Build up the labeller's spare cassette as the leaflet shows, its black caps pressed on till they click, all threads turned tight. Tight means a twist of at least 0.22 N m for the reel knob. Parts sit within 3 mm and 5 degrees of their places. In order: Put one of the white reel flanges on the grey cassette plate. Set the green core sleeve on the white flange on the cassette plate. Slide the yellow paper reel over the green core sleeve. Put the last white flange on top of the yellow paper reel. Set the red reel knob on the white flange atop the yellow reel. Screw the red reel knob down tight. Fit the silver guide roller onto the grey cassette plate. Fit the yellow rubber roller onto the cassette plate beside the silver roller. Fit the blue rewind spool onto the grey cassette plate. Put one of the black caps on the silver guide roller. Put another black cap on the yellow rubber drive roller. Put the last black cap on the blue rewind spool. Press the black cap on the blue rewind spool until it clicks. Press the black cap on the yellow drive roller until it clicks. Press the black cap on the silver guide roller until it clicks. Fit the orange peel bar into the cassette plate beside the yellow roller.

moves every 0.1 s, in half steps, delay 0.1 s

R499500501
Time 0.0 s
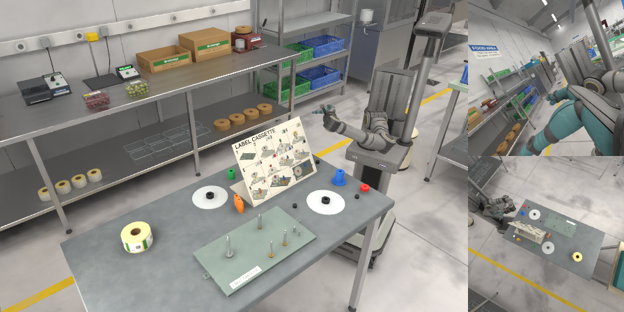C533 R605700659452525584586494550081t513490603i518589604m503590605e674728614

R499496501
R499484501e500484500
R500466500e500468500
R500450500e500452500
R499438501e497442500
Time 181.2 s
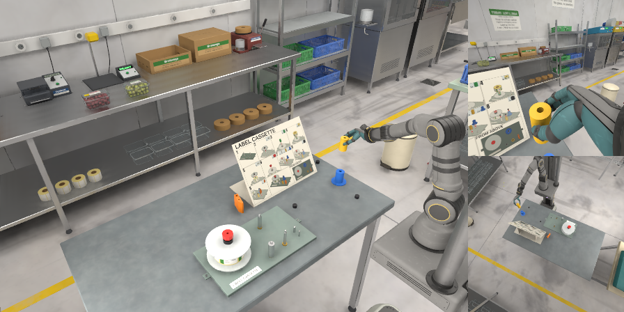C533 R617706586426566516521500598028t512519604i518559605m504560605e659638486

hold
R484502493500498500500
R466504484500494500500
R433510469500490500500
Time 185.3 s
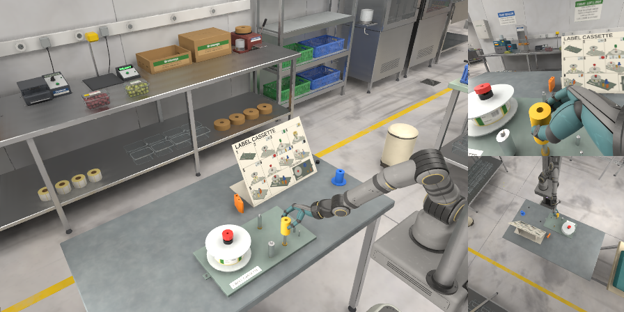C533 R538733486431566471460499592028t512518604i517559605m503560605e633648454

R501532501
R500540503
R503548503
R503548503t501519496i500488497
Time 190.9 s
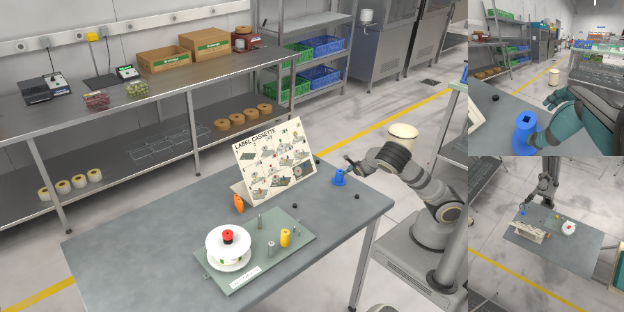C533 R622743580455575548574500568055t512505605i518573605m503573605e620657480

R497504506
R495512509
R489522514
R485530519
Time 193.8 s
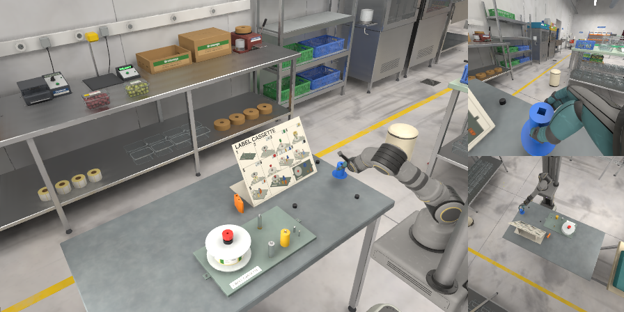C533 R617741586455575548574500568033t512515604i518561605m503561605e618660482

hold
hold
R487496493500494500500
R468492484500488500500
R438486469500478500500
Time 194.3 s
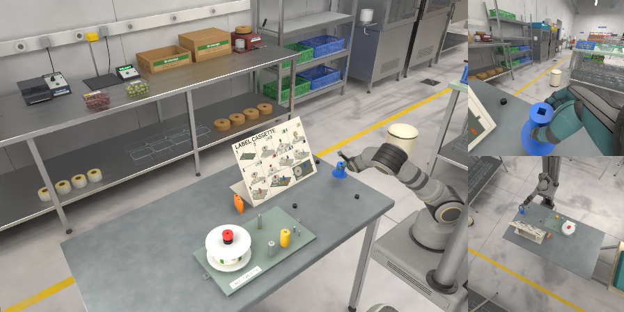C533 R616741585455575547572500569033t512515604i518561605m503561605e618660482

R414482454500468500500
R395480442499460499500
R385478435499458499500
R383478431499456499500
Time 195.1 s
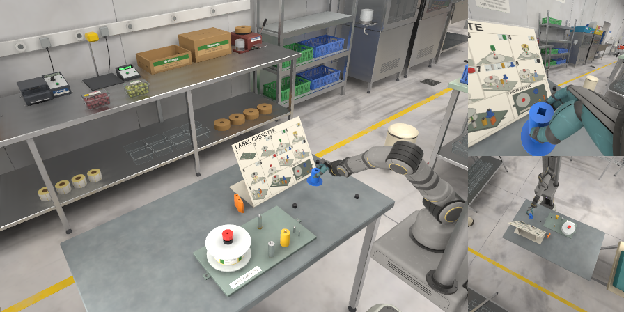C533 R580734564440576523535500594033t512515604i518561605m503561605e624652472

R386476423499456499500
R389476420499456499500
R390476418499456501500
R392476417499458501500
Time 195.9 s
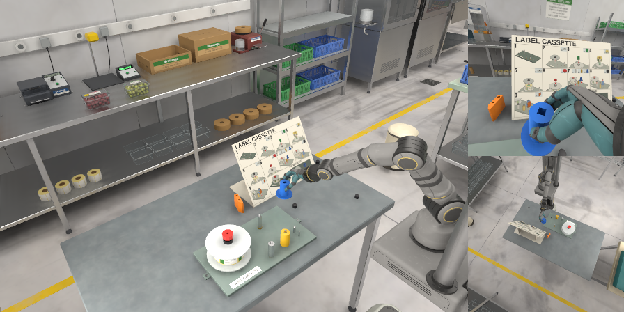C533 R541726535437577490485500599033t512515604i518561605m503561605e628649473

R398478409499458499500
R404486412500460500500
R414496419499464501500
R435512435499470501500
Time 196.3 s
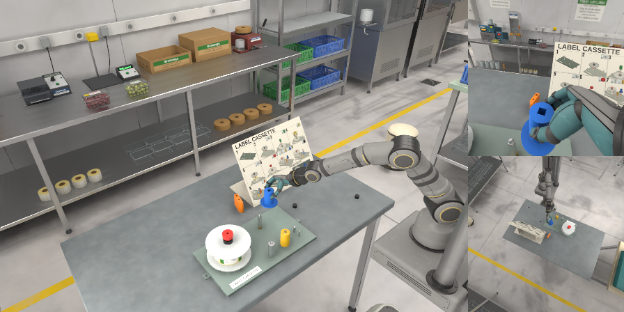C533 R523724518443578475461501592033t512515604i518561605m503561605e626651478

R453522453499478501500
R474526472
R487522488500494500500
R497514497
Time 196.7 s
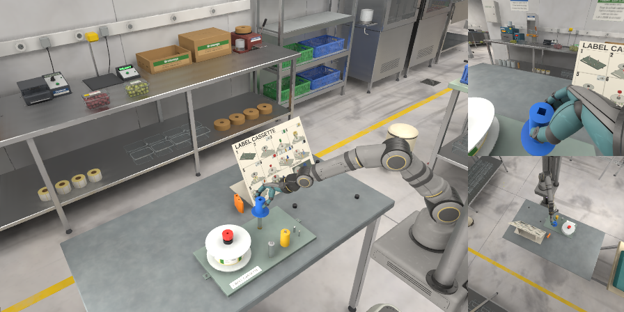C533 R515727510446578468450501586033t512515604i518561605m503561605e622655481

hold
hold
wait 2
R501498501
hold
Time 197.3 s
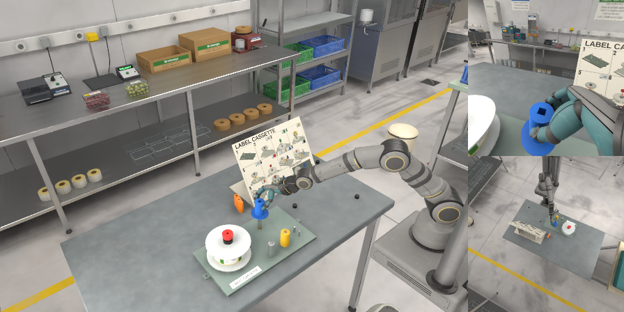C533 R515729510446578467449501586033t512515604i518561605m503561605e621656482

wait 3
R503500503
R503502503
R504508501
R503514500
R501518501
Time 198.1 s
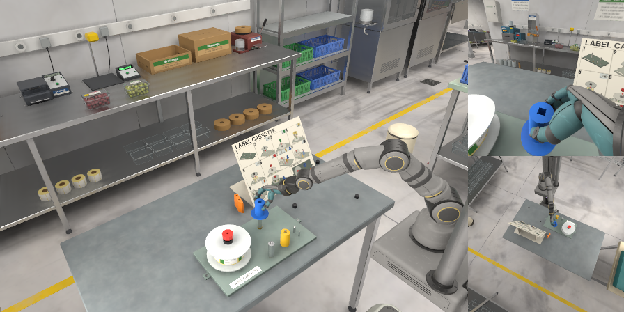C533 R515730510446578468449501586033t512515604i518561605m503561605e621656482

R501518501
R501520501
R501524501
R501534501t503521495
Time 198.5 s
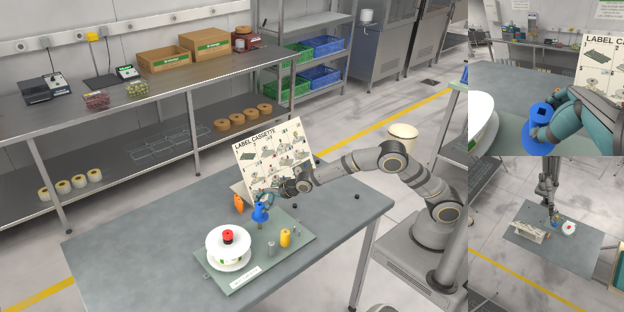C533 R515733510446578468449501586033t512515604i518561605m503561605e620658482

R501540501
R501544501
R503548503
R501544501
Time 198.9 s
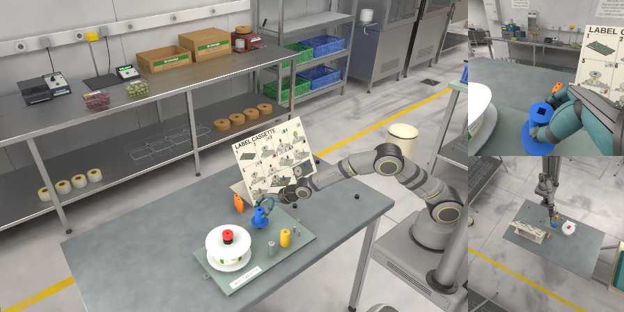C533 R515740510446578468449501586033t513515604i518561605m503561605e617661483

R501540501
R501528501
R501516501
hold
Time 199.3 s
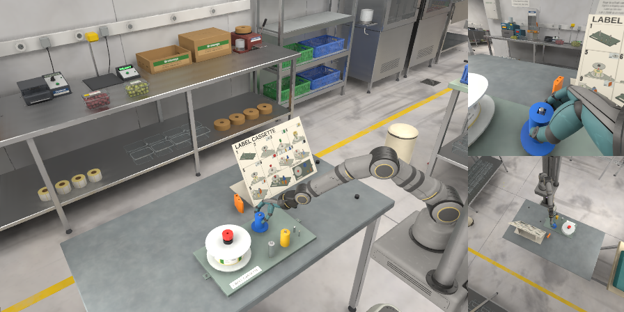C533 R515747510446578468449501586033t513515604i518561605m503561605e615665484

hold
R501500501
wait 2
Rt501516497i499490498m500494498
Rt500506499i500497499m500498499
Rt500499500i500501500m500501500
Rt500499500i500501500m500501500
Rt500498500i500502500m500502500
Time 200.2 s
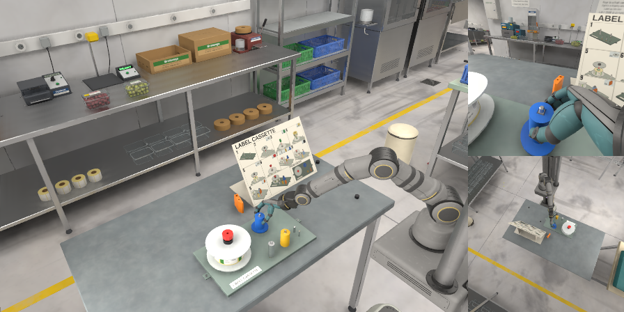C533 R515748510446578468449501586036t513513605i518562605m503562605e615665484

Rt500498500i500502500m500503500
Rt500495500i500506500m500506500
Rt500496500i500506500m500506500
Rt500498500
hold
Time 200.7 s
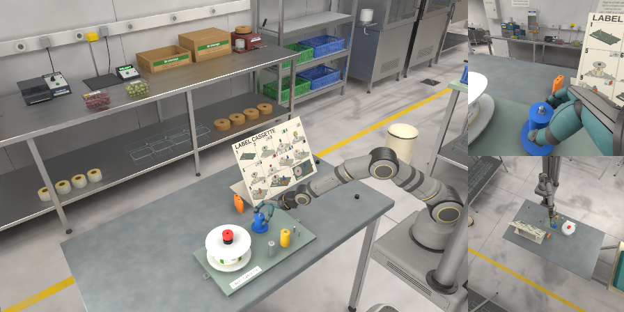C533 R515748510446578468449501586046t513509605i518567605m503568605e615665484

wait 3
Ri499500500
R504496501
R507490504
R514482508
R523468514
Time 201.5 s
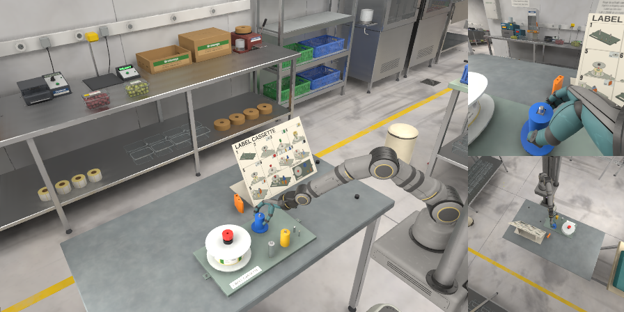C533 R515747510446578468449501586048t513509605i517569605m503570605e615665484

R529456519
R529456519
R524464515
R516478509
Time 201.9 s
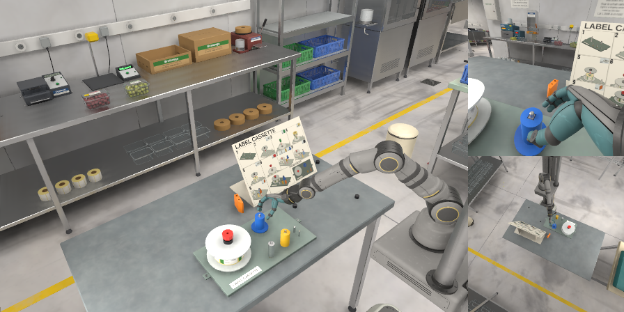C533 R519741512446578468449501586048t513509605i517569605m503570605e619659486

hold
hold
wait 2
Rt500498500i500503501m500496499
Rt499492501i498510501m501485491
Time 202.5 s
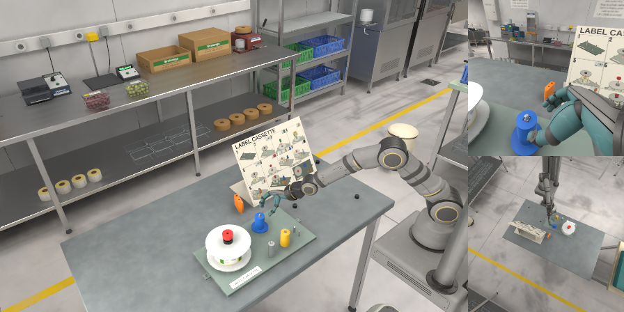C533 R521739513446578468449501586048t513509605i517569605m503570605e622657486

Rt500486500i497515500m501470474
Rt500484499i496516498m502472466
Rt500488498m501483468
hold
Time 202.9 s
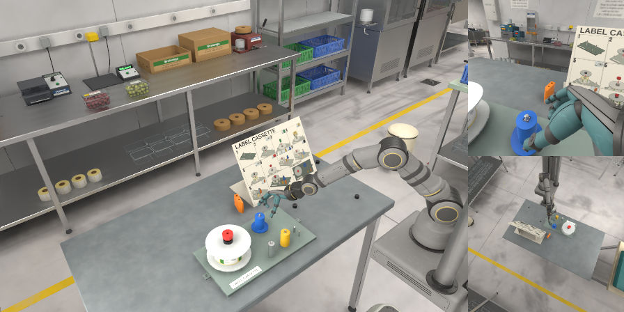C533 R521739513446578468449501586054t513496605i515584605m504542582e622657486

hold
Rm500500497
R503498503t500501500i499499500
R514500505501506496500t500501500
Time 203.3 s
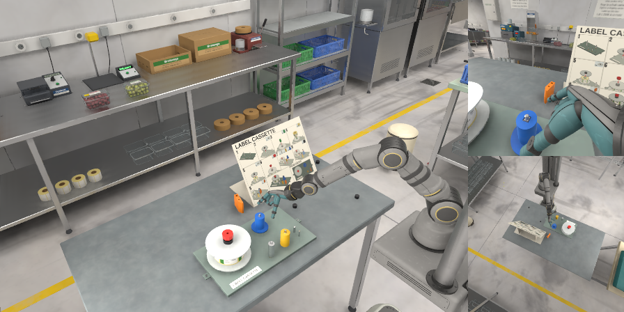C533 R521739513446578468449501586060t512490603i513589604m505536563e622657486

R531504510504516493500t501502501i500498501
R561508517505532486500t500502501
R586510526507546481500t500504501i500498500
R606508534506558479500t500508502i500495502m500500499
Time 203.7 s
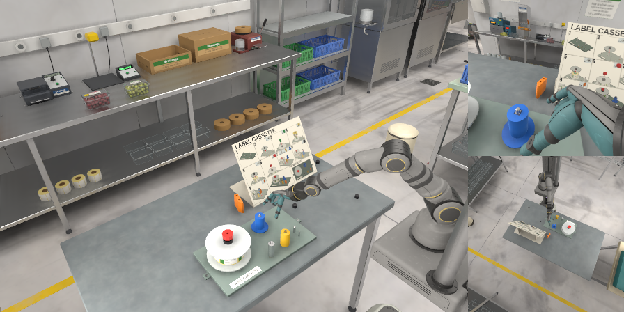C533 R528740515448582475459502591057t513492604i513586605m505537563e621656479

R616506538508564477500t500502500i500498500e500524351
R619504541506568479500t500504500i500497500e502536367
R621504540505570480500t500501499i500497500e503542390
R623506542502572483500t500503500i500496500m500500501
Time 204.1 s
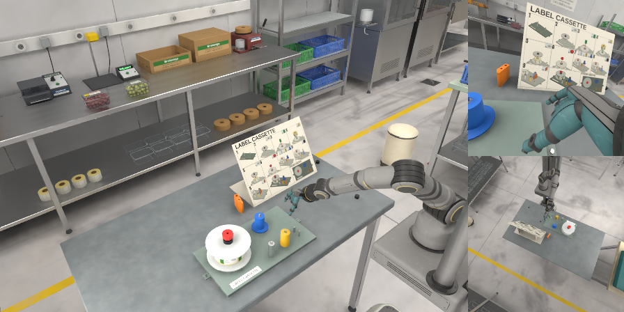C533 R548743522454589496495502600049t513497605i513581605m505537562e621658456

R626510542500572486500t500503500i500496500
R627514543500572492500t500504500i500496500
R630516543500572494500i500496500
R630516543501572499500t500503500i500496500
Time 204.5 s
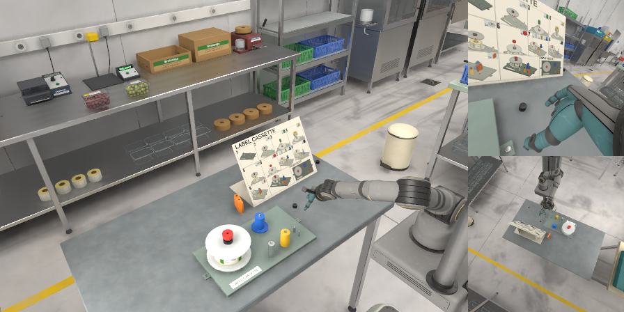C533 R569744529462591514537501593042t513501605i513576606m505537563e621664444

R628516542504572501500t500505500i500496500
R628516542509572505500i500496500
R627516540512572508500t500505500i500496500
R624516540514570511500t500508500i500496500
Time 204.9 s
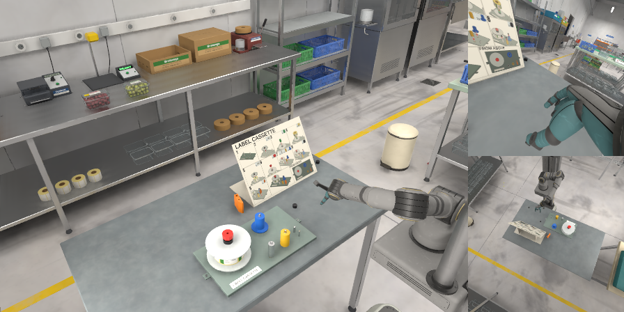C533 R591747537470590531572500569035t513506605i513571606m505537563e619670439

R621518540517568511500t500509500i500496500
R620518539521566509500t500503500i500496500
R616518538524564506500t500502500i500495500
R606520534524560506500t500503500i500495500
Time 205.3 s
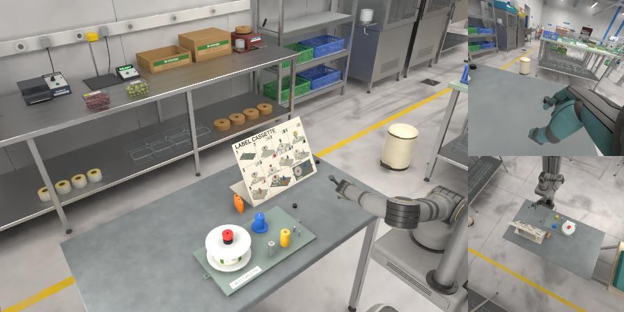C533 R613750544481584551594500535026t513513605i513567606m505537563e615679439

R591522529523552505500t500503499m500500499
R567520522517538502500t501511498i501490498m500500498
R544516514511526500500t500502500i500497500m500500499
R523510508t500499500i500501500m500500501
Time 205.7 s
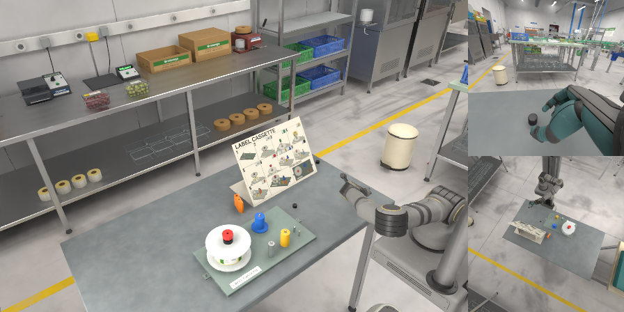C533 R628753549495576564600500507016t513519604i514559605m505537561e610690442

R511506505i499505501m500500501
hold
R500500503500500500500
hold
hold
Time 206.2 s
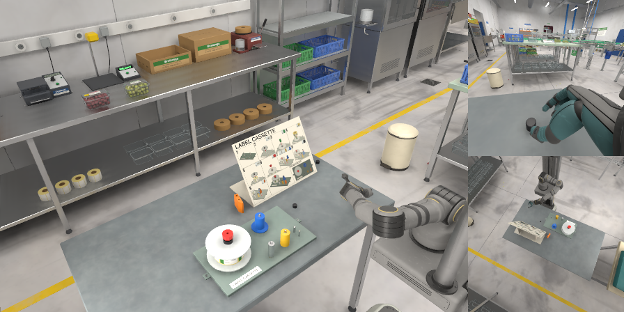C533 R630754550498575566600500503021t513516604i513563606m505536562e609692443

hold
R501500501
hold
R500500503
hold
hold
R501500501
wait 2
R502504504
R500508508
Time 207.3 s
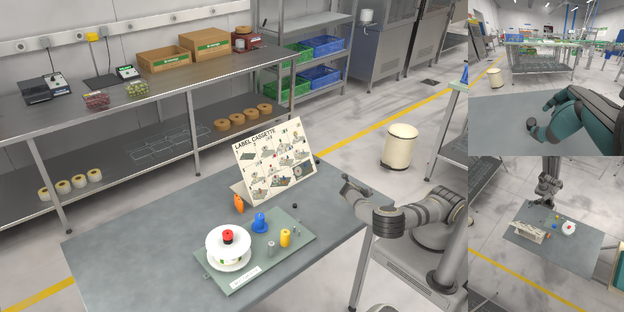C533 R630754550498575566600500503021t513516604i513563606m505536562e609692443

R500516514
R501520520
R501524523
R501526523
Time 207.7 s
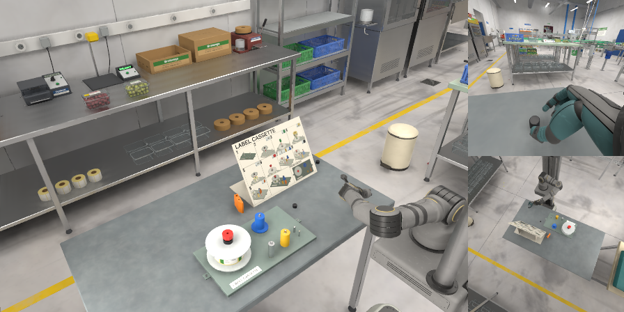C533 R630757552498575566600500503021t513516604i513563606m505536562e608694445

R501522520
R502516516
hold
hold
